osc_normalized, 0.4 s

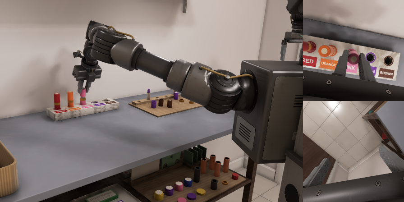R 572 -311 263, 0 0 -100, 0 100 0, 110. L 592 672 101, 38 21 -90, 48 -88 0, 23. Base. Camera -761 623 460, 94 -18 -29, -17 -98 5

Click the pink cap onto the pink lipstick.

[0.000, 0.000, 0.000, 0.000, 0.000, 0.000, -1.00, 0.017, 0.013, -0.020, -0.082, 0.140, 0.001, 0.99, 0.000, 0.000, 0.000]
